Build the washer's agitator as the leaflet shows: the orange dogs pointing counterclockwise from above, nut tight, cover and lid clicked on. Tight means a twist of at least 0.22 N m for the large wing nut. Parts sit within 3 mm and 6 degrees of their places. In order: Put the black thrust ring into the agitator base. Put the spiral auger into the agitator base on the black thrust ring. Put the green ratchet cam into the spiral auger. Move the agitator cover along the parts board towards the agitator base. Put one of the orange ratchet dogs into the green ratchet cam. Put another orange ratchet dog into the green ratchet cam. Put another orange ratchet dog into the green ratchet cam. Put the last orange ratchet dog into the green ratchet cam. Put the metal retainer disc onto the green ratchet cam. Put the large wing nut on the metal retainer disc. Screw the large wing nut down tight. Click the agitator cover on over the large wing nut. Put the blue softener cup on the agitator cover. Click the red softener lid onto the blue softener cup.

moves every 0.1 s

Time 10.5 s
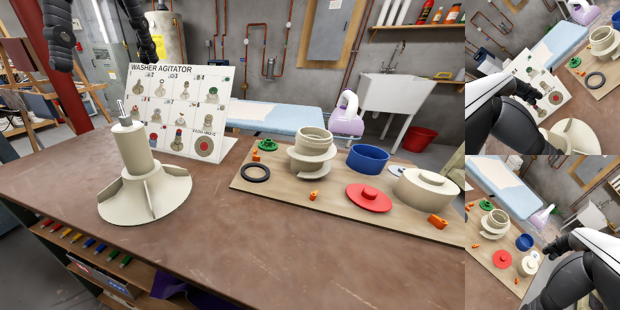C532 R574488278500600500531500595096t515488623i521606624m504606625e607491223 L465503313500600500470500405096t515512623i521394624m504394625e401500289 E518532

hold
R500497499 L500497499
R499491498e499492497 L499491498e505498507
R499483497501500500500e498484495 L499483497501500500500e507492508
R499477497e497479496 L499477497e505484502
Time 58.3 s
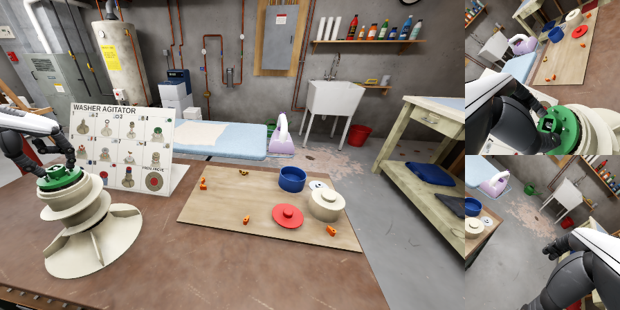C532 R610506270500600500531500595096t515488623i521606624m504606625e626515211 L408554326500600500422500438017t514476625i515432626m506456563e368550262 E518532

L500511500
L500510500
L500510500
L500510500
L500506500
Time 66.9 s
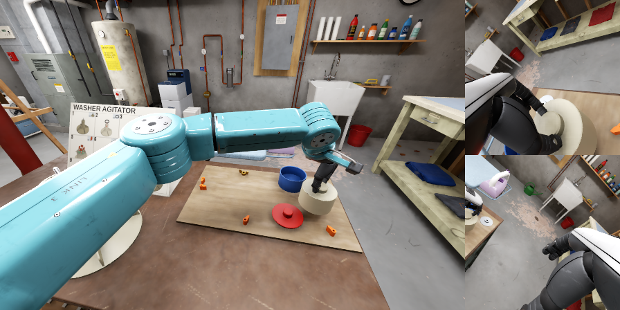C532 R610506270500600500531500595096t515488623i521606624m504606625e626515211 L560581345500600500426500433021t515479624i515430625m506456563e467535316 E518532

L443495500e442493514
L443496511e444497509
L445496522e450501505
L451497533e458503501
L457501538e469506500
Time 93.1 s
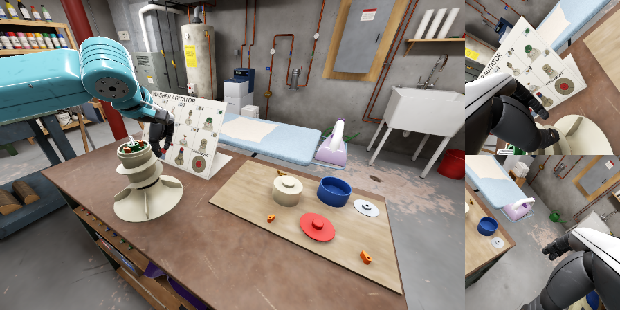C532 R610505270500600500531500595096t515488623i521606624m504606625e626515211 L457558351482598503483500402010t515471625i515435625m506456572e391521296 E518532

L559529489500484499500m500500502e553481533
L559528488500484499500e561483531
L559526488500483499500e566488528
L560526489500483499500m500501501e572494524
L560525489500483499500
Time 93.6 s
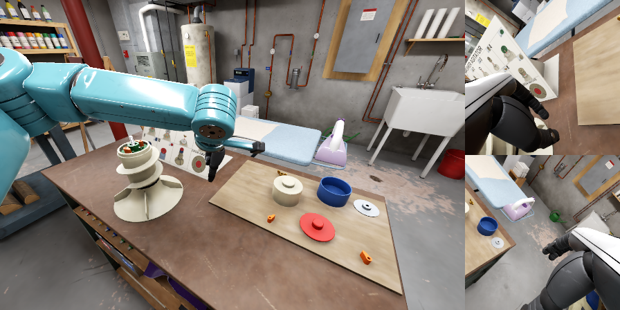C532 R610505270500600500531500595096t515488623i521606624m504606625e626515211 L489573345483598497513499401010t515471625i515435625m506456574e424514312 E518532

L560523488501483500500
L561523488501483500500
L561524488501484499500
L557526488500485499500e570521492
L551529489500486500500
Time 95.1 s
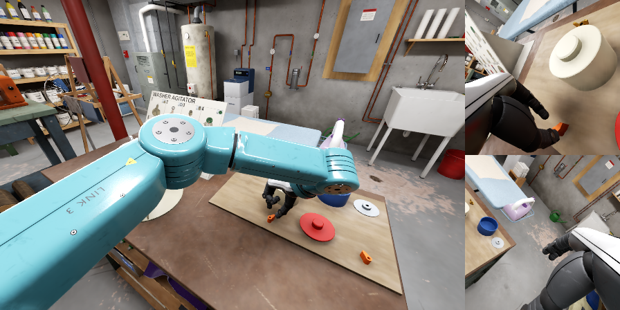C532 R610505270500600500531500595096t515488623i521606624m504606625e626515211 L529598337485599492549500413010t515471625i515435625m506457574e477535312 E518532

L499517501499500500500e498519503
L499514501e499516502
L500509500e500509501
L500503500
hold
Lt500496500i500503500
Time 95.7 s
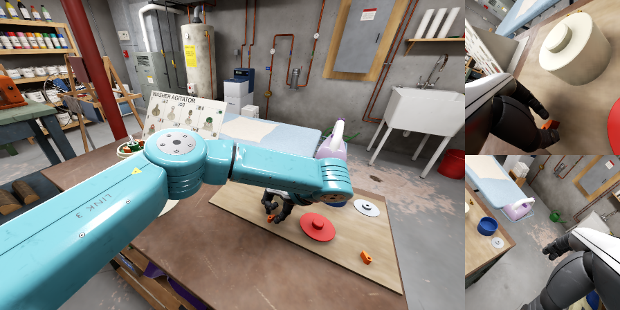C532 R610505270500600500531500595096t515488623i521606624m504606625e626514211 L529603337485598491550499413010t515471625i515435625m506457574e477541313 E518532

Lt500494500i500505500
Lt500494500
Lt500494500i500505500
Lt500494500i501505500
Lt500494500i501505500
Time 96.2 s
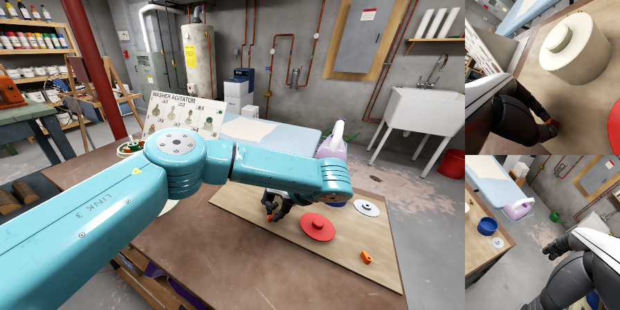C532 R610505270500600500531500595096t515488623i521606624m504606625e626514211 L529603337485598491550500413000t515463625i516441626m506457574e477541313 E518532

Lt500498499i500503500
Lt500495498i500505498
Lt501493497i501507497m500500497
hold
L500499500t501491498i501507498m500500497
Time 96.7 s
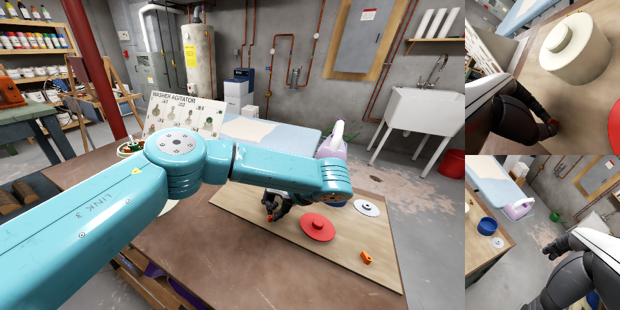C532 R610505270500600500531500595096t515488623i521606624m504606625e626514211 L529603337485598491550500413000t515462625i516443625m506457572e477541313 E518532

L500494500m500500497e499501500
L500488500m500500497e498502501
L500486500m500500497e498499501
L500487500
L500491500m500500497
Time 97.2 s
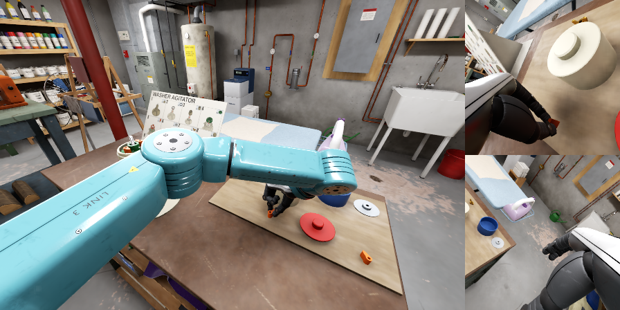C532 R610505270500600500531500595096t515488623i521606624m504606625e626515211 L529598337485598491550500413000t515461625i516442626m507456568e476541313 E518532

hold
hold
Lm500499498
hold
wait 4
L493492502500499500500
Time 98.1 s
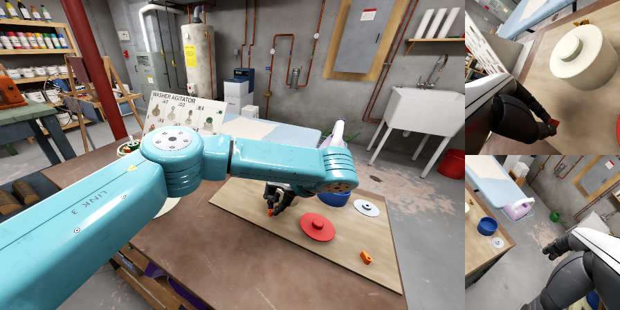C532 R610505270500600500531500595096t515488623i521606624m504606625e626515211 L529597337485598491550500413000t515461625i516442626m507455565e476541313 E518532

L483483504500497500500e485485506
L468475509500494500500e474470508
L456473512500492500500e465460507
L448472515500491500500e459455503
L445472515500490501500e458457499
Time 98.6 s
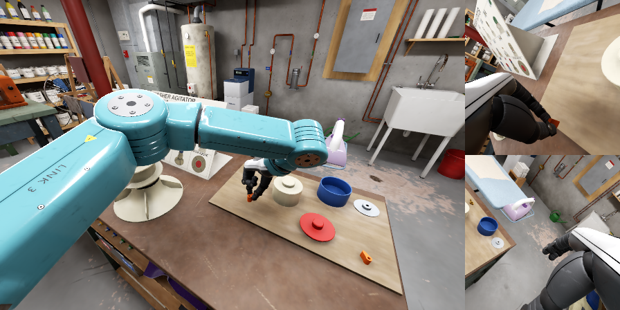C532 R610505270500600500531500595096t515488623i521606624m504606625e626515211 L511585342486599490559500419000t515461625i516442626m507455565e461525316 E518532

L444471515500490501500e459458493
L445471516499490500500e457467492
L445469516499490500500e457476492
L445468515500490501500e461478489
L446467515500490501500e464479486
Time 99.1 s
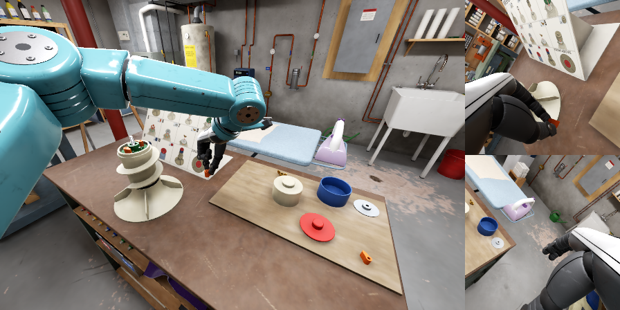C532 R610505270500600500531500595096t515488623i521606624m504606625e626515211 L481569350488599488572500431000t515461625i516442626m507455565e438508312 E518532

L448466515500491501500e466485487
L448466515500491501500e468490488
L448465514500491501500e471492488
L449465514500491500500e474494488
L449466514500491500500e478495489
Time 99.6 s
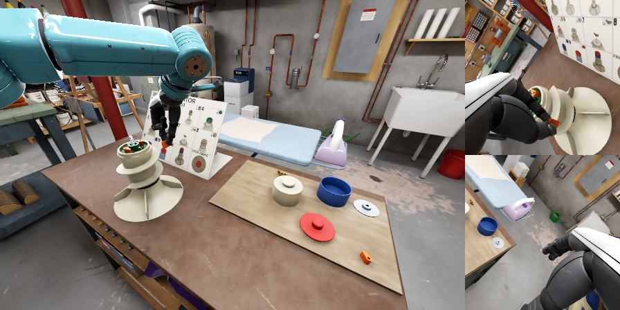C532 R610505270500600500531500595096t515488623i521606624m504606625e626515211 L453550357491599486583500444000t515461625i516442626m507455565e421502305 E518532

L449472514500491501500
L454481513500492501500
L472500508500495501500
L490517503
L499523501
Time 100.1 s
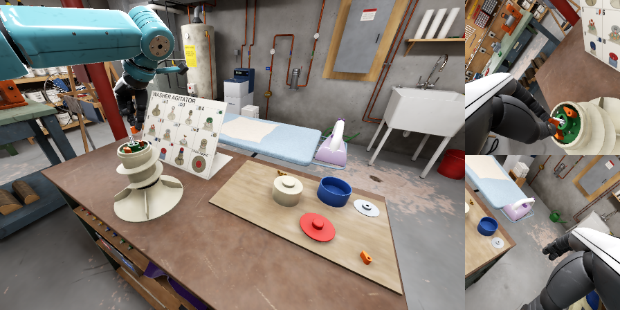C532 R610505270500600500531500595096t515488623i521606624m504606625e626515211 L435544362492598484589500454000t515461625i516442626m507455565e414504303 E518532

L501521500
L500518500
L500516500
L501510500
hold
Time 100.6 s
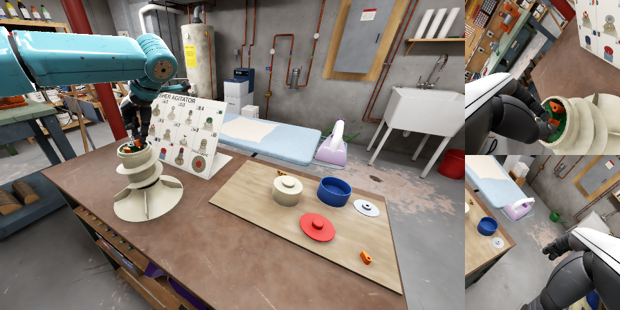C532 R610505270500600500531500595096t515488623i521606624m504606625e626515211 L435554362492598484589500454000t515461625i516442626m507455565e412508304 E518532

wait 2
L500500500
L500501500
L499502501
L499503501501499499500e500498499
L500504500
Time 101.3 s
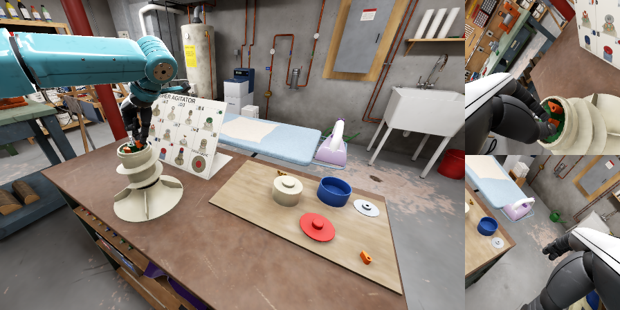C532 R610505270500600500531500595096t515488623i521606624m504606625e626515211 L435555363492599485589500454000t515461625i516442626m507455565e412507304 E518532

L500503500500500500500
L500502500
hold
hold
Lt500496499i500504499
Lt500501500i500501500
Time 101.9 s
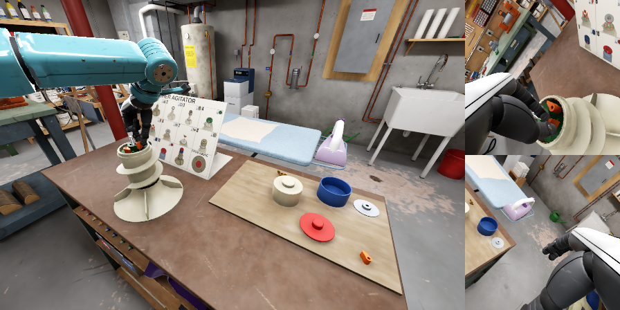C532 R610505270500600500531500595096t515488623i521606624m504606625e626515211 L435556363492599485589500454000t515462625i516442626m507455565e412507304 E518532

Li500499500
Lt500501500i500498500
Lt500501500i499497500
Lt500502500i499496500
Lt500505499i499494500m500500502
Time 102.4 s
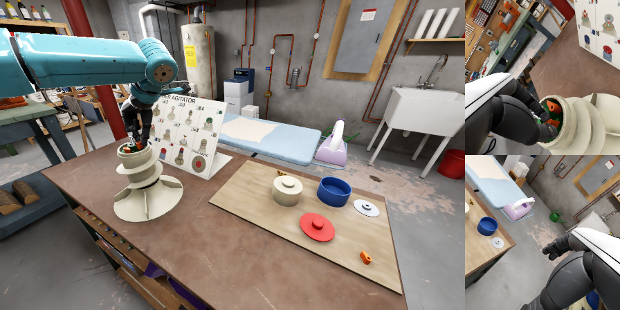C532 R610505270500600500531500595096t515488623i521606624m504606625e626515211 L435556363492599485589500454001t515465625i516442625m507455565e412507304 E518532

Lt500504499i499493500
Lt500502499m500502505
Li499494501m500501504
L499495500
L499486500i499495501m500500502
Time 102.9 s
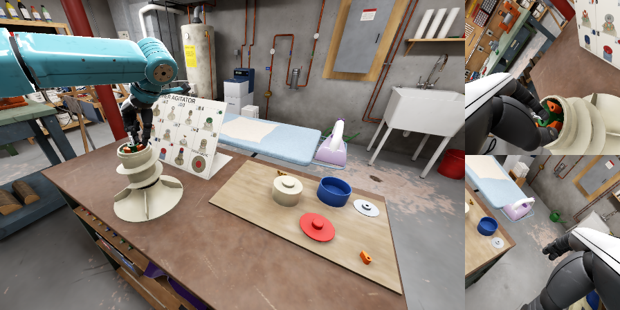C532 R610505270500600500531500595096t515488623i521606624m504606625e626515211 L435556363492599485589500454006t515468624i515437625m507457569e412507304 E518532

L501477500t500503500i500498500m500500502
L502474499500501500500
L513482495501507500500m499500502
L532497488502516499500i500502500m499500502
L547510482502523498500m500500502e500495496
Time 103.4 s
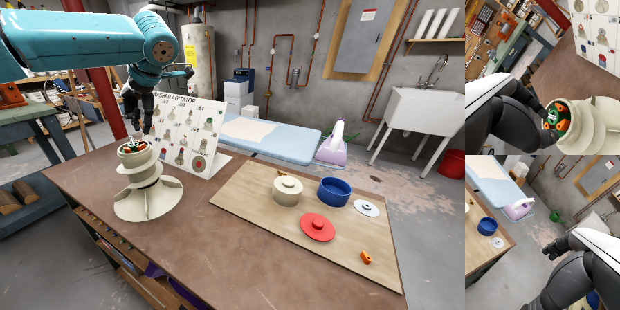C532 R610505270500600500531500595096t515488623i521606624m504606625e626515211 L439546361492599486585500448010t515470624i515433626m506457572e413504302 E518532

L554517479503527497500m500500502e502496498
L556519478503529497500e505498501
L556520478502529497500e508500504
L556521479501529496500e511501506
L556521479501529495500e513503507
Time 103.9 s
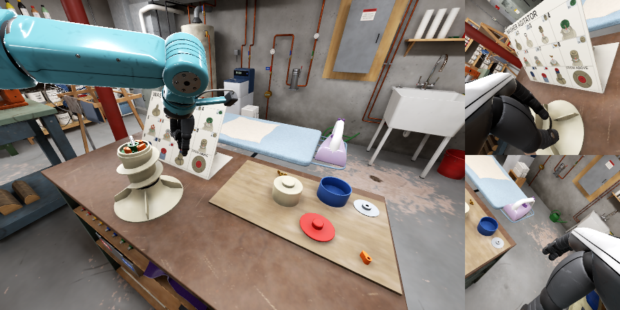C532 R610505270500600500531500595096t515488623i521606624m504606625e626515211 L470557350491600496545501411009t515470624i515435626m506457574e417503303 E518532

L556521479501529495500e515504508
L556520479500529495500e518506510
L557519479500529495500e520507511
L557519478500530495500e522508511
L557519478499530495500e524508510
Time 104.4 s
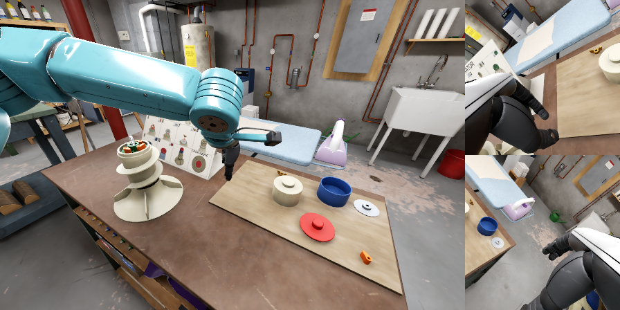C532 R610505270500600500531500595096t515488623i521606624m504606625e626515211 L501567338498600500493500400009t515470624i515435626m506457574e427505308 E518532

L557518479499530495500
L557517480499530495500
L557516480498529496500
L558516480497529496500e532518510
L559516480497530496500e534519508
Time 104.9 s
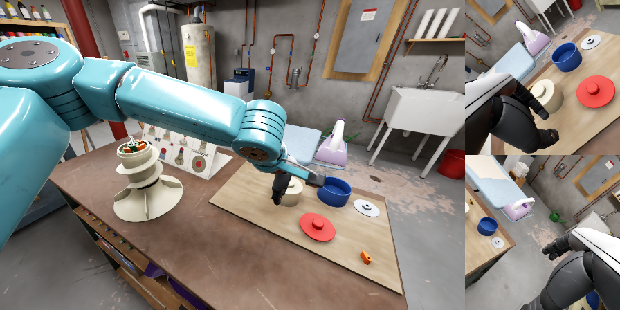C532 R610505270500600500531500595096t515488623i521606624m504606625e626515211 L531576327504600496443499418009t515470624i515435626m506457574e443512314 E518532

L558515480497530496500e537521506
L558515480497530496500e538527505
L559516480497530496500e543531502
L559518480496530497500e546537498
L555521481496528497500
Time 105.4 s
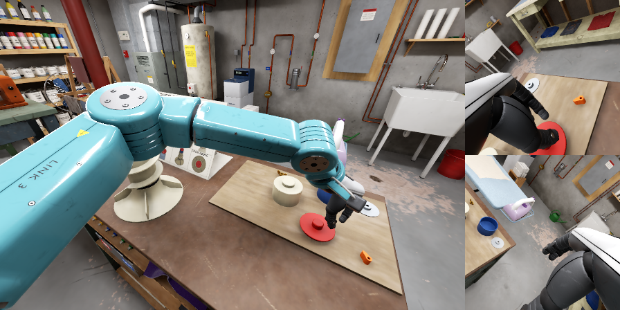C532 R610505270500600500531500595096t515488623i521606624m504606625e626515211 L562584316504599487408499460009t515470624i515435626m506457574e465527316 E518532

L550524484497525497500e547550489
L538525488498519498500e539544486
L522525493499511499500
L510519497
L503509499500501499500
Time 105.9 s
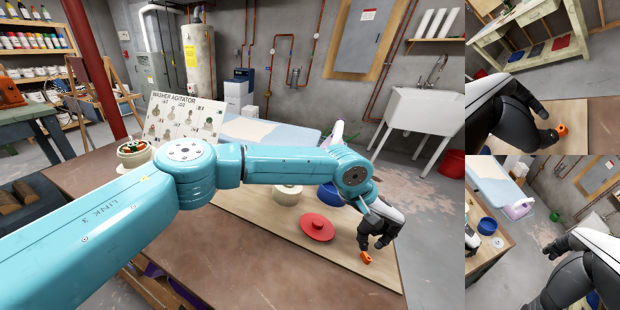C532 R610505270500600500531500595096t515488623i521606624m504606625e626515211 L578595310501599483401499488009t515470624i515435626m506457574e482545310 E518532

hold
hold
L500508501
L500515501
L500517501
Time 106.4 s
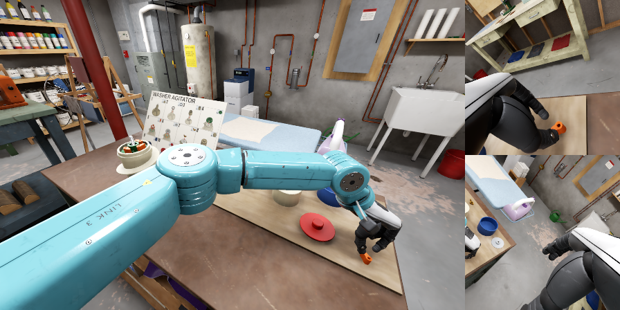C532 R610505270500600500531500595096t515488623i521606624m504606625e626515211 L578599310502599483401500489009t515470624i515435626m506457574e482547310 E518532

L500515500
L500509500
hold
hold
Lt500498500i500504500
Lt500496500i500506500
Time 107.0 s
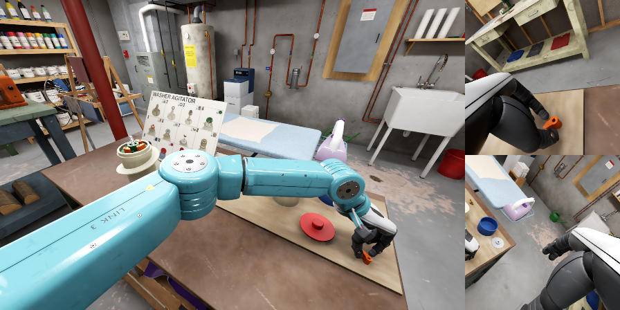C532 R610505270500600500531500595096t515488623i521606624m504606625e626515211 L578603310502599483401500489008t515470624i515437626m506457574e482550310 E518532

Lt500496500
Lt500496500i501506500
Lt500496500i501506500
Lt500496500i501506500
Lt500496500i501507499
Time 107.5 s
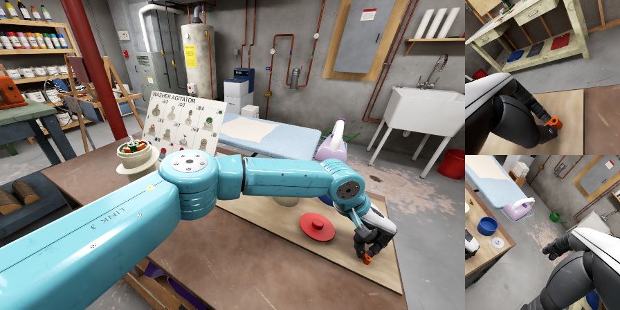C532 R610505270500600500531500595096t515488623i521606624m504606625e626515211 L578603310502599483401500489000t515465625i516444626m506457574e482550310 E518532

Lt500498499i500505498
Lt501494498i501508497m500500497
L500501500i501506497
Lt501491498i501507498m500500497
Lm500500497
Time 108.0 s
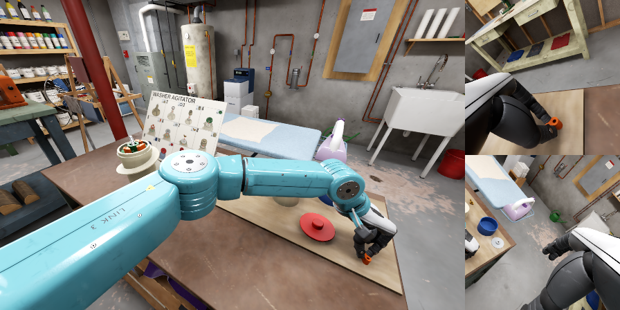C532 R610505270500600500531500595096t515488623i521606624m504606625e626515211 L578603310502599483401500489000t515464624i516445626m506457571e482550310 E518532

L500499500m500500497
L500494500
L500488500t501493498m500500497
L500485500
L500486500m500500497
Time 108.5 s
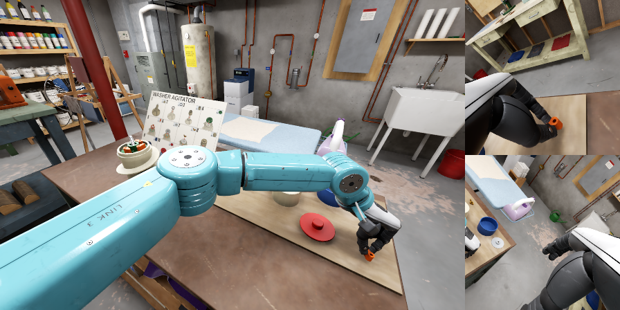C532 R610505270500600500531500595096t515488623i521606624m504606625e626515211 L578598310502599483401500489000t515464625i516445626m506456567e482548310 E518532

L500492500
L500497500
Lm500499498
hold
L499499500
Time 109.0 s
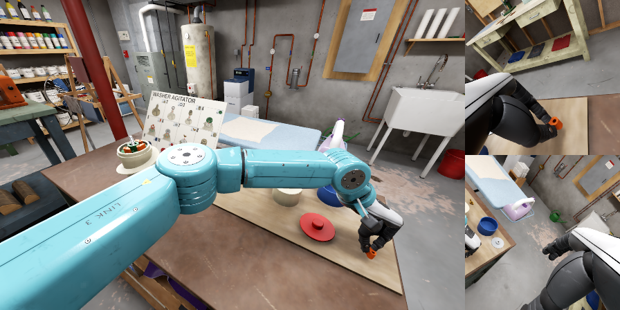C532 R610505270500600500531500595096t515488623i521606624m504606625e626515211 L578597310502599483401500489000t515464625i516445626m506456564e482547310 E518532

L492493503500497500500e491490505
L482486507500492500500
L467482512500485500500
L455482515499480500500
L447482518499476500500e447467515
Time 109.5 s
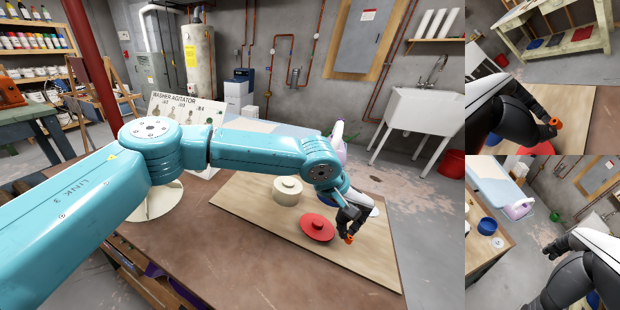C532 R610506270500600500531500595096t515488623i521606624m504606625e626515211 L563589316507598484406500465000t515464625i516445626m506455564e467538317 E518532

L443482518499474500500
L442482519500474501500
L442483519500474501500
L442484519499474501500
L442483519499473501500e454483493
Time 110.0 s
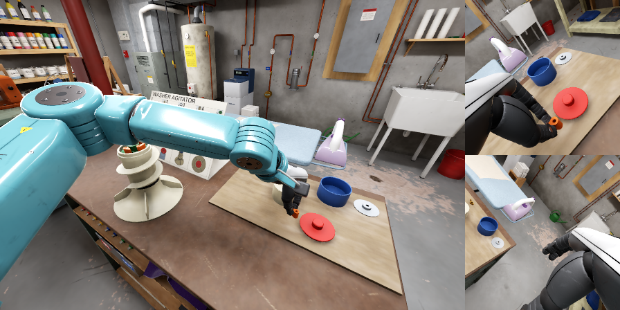C532 R610505270500600500531500595096t515488623i521606624m504606625e626515211 L532580326514598488433500425000t515464625i516445626m506455564e439525319 E518532

Re500500498 L442482520500473501500e455484490
L442481519500474501500e457486487
L443482520499474501500
L443481520500474501500
L443480519500474501500
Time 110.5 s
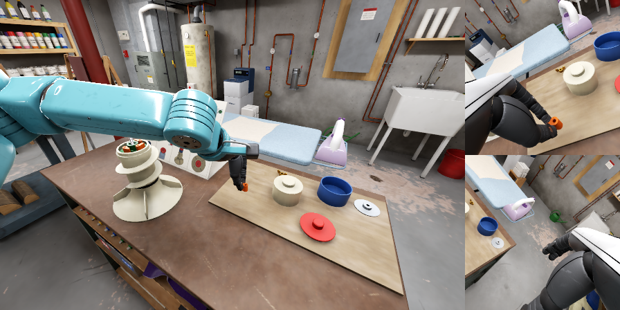C532 R610504270500600500531500595096t515488623i521606624m504606625e626514211 L502569336518598496476501403000t515464625i516445626m506455564e415519311 E518532

L443479519500474501500e467494482
L444479519499474502500e472493482
L444478519499474502500e474497483
L444478519500474501500e476499483
L444477519500474501500e479500484
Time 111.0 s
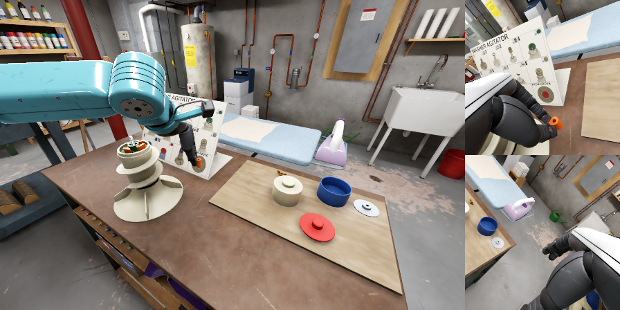C532 R610505270500600500531500595096t515488623i521606624m504606625e626514211 L472559346518598504523500403000t515464625i516445626m506455564e399518302 E518532

L444477519499474501500e484499486
L444476519499474501500e486499487
L444476519500474501500e489499489
L444476519500474501500e492499492
L444477519500474501500e495498494
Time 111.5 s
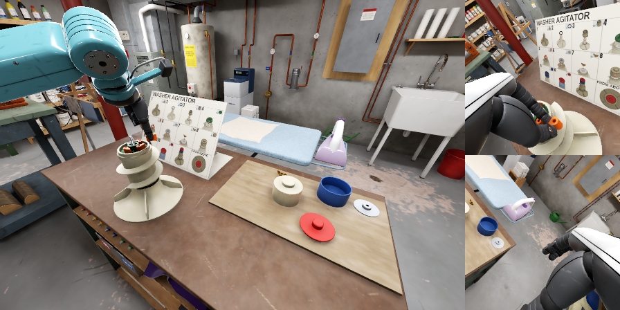C532 R610505270500600500530500595096t515488623i521606624m504606625e626515211 L443546356515598512565499424000t515464625i516445626m506455564e391518295 E518532

L445479518499474501500e497498496
L448487518499476501500e499499498
L455496516500479501500
L472509509500487501500
L490519503
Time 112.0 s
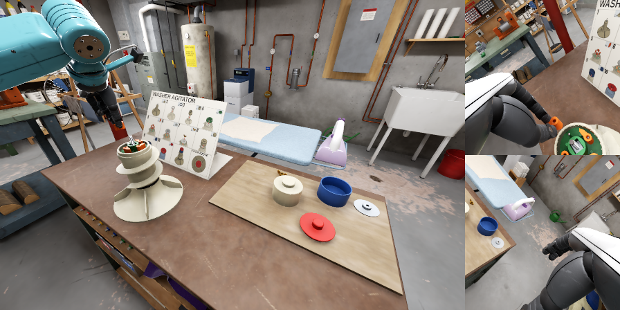C532 R610505270500600500531500595096t515488623i521606624m504606625e626514211 L421544363510598515586499450000t515464625i516445626m506455564e389519293 E518532

L499522501500499501500
L500520500
L500518500
L500515500
L500510500
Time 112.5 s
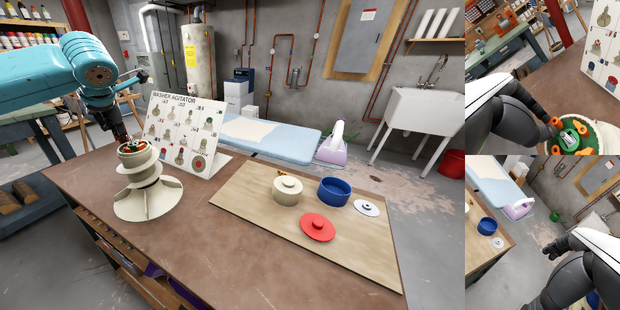C532 R610505270500600500531500595096t515488623i521606624m504606625e626514211 L421554363509598515587500450000t515464625i516445626m506455564e387523293 E518532

hold
hold
hold
L500501501500497500500
L501502501499494501500
L501504501499495501500
